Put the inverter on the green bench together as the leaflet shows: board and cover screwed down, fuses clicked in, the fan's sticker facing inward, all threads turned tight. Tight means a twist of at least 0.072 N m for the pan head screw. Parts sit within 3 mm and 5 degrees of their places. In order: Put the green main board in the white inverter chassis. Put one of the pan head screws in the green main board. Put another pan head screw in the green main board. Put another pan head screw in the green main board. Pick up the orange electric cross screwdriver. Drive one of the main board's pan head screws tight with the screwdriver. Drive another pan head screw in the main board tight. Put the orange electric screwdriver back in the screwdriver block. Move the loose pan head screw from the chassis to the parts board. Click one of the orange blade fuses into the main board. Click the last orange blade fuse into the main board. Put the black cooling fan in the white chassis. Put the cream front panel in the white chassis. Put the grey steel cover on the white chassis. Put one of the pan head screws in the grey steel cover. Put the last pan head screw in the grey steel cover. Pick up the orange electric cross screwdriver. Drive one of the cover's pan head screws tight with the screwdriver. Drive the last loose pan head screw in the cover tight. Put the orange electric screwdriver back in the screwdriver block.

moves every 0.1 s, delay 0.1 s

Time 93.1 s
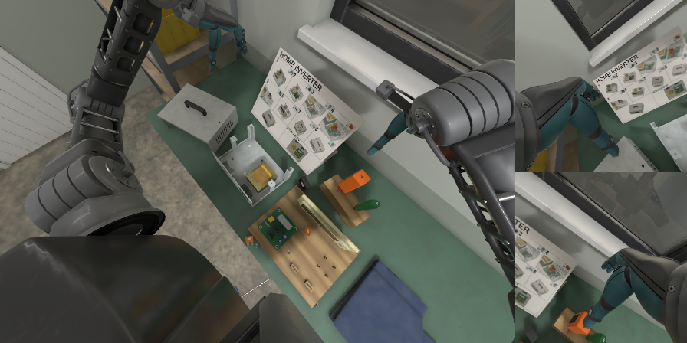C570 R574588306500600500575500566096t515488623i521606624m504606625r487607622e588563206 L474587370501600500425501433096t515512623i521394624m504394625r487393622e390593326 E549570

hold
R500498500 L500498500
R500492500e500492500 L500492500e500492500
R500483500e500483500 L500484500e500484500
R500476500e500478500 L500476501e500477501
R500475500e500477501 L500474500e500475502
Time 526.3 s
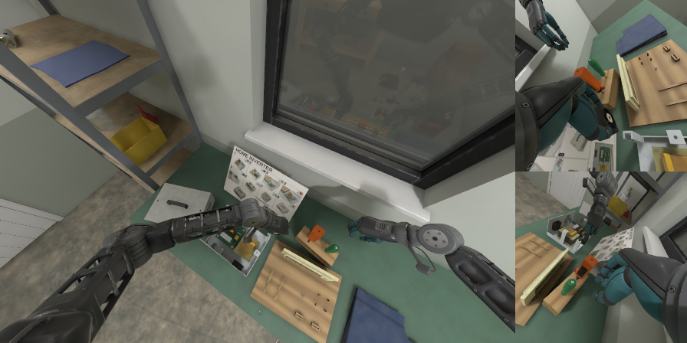C559 R591664280500600500415500552017t515531625i524562626m506563625r490540566e633592186 L518689290500600507401500511029t514484624i516424625m507455563r490457555e410631265 E511559

L486495501500481500500
L487495501500481500500
L486496501500480500500
L486496501500480500500
L485497500500481500500
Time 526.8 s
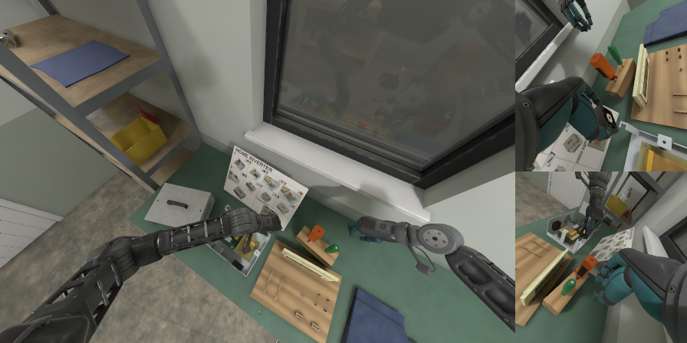C559 R591664280500600500415500552017t515531625i524562626m506563625r490540566e633592186 L510686291498600507403500475029t514484624i516424625m507455563r490457555e402634257 E511559

L484497500500481500500e490504484
L483498500500480500500
L483498500500480500500
L483499498500481501500t503482497i501517497
L482499498500481501500
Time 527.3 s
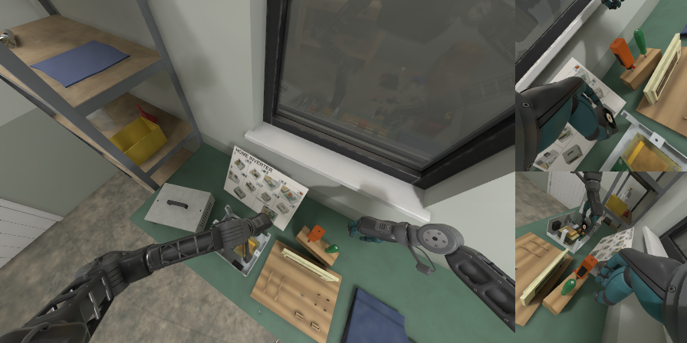C559 R591664280500600500415500552017t515531625i524562626m506563625r490540566e633592186 L502685291496600505419500442029t514484624i516424625m507455563r490457555e397636247 E511559

L482500498500480500500
L482500498500480500500
L483500498500481501500
L483500498500481501500
L482500498501480500500
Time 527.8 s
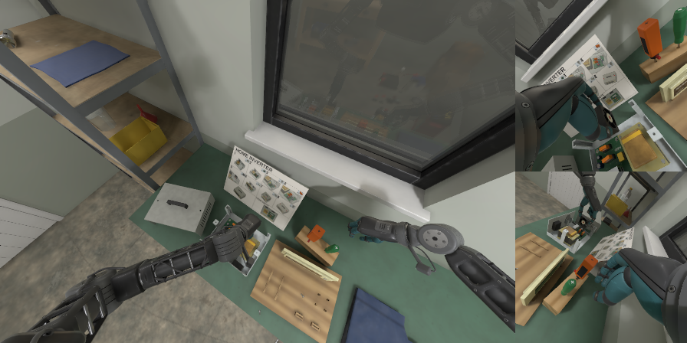C559 R591664280500600500415500552017t515531625i524562626m506563625r490540566e633592186 L492685290494600503444500417029t515484624i515424625m507455563r490457555e395639237 E511559

L482500498501480500500
L483500498500481501500e502503488
L483500498500481501500
L482500498500481500500
L482501497500480500500
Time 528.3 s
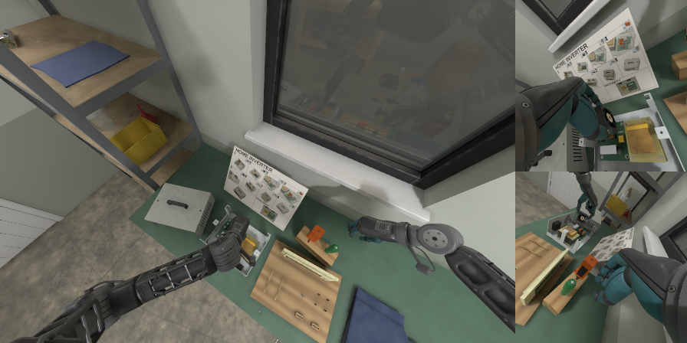C559 R591664280500600500415500552017t515531625i524562626m506563625r490540566e633592186 L482685289493600502477500403029t515484624i515424625m507455563r490457555e395642229 E511559

L483501497500480501500
L483501497500481501500
L483501497500481500500
L483502496500481500500e506504490
L483502496499480501500t500482497e506504491
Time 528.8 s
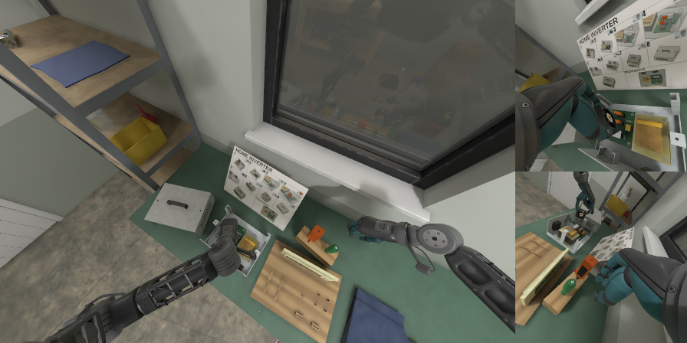C559 R591665280500600500415500552017t515531625i524562626m506563625r490540566e633592186 L473685287493600499514500401029t515484624i515424625m507455563r490457555e398644221 E511559

L483502497500480501500
L484502496500481500500
L483502495500481500500
L483502496500480501500
L483503496500480501500
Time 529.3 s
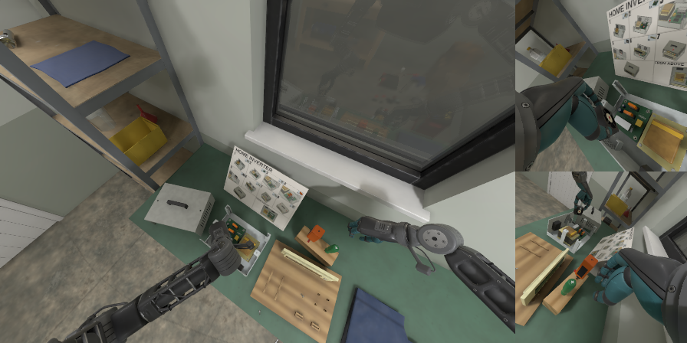C559 R591665280500600500415500552017t515531625i524562626m506563625r490540566e633592186 L464686284494600497548500412029t514483624i515424625m507455563r490457555e401646215 E511559

L484503495500481500500
L484503495500481500500e508503493
L486504497500481500500e514504491
L488507498500482500500e523506483
L491513497499488500500e523504478
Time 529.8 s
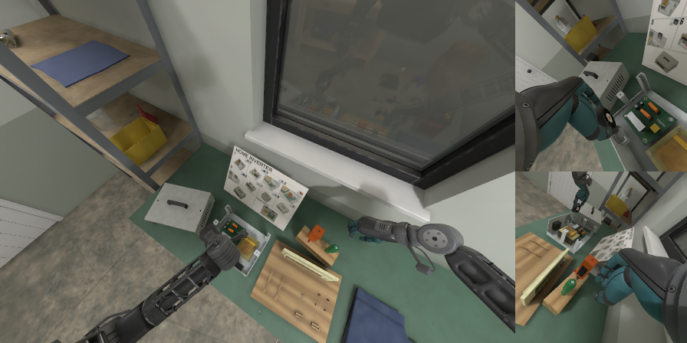C559 R591664280500600500415500552017t515531625i524562626m506563625r490540566e633592186 L455688282496600495576500435029t514483624i515424625m507455563r490457555e407647209 E511559

L492518497500494501500e516501480
L494522499e508500488
L498526500
L500523500
L501517500
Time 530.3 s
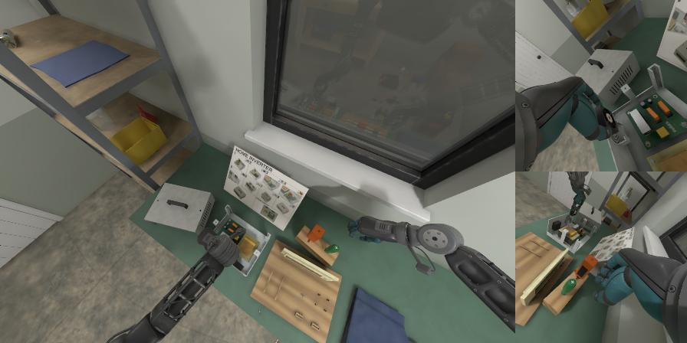C559 R591664280500600500415500552017t515531625i524562626m506563625r490540566e633592186 L452698281496600494583500444029t514483624i515424625m507455563r490457555e414648201 E511559

L500509500
hold
L500500500
hold
hold
L501501498
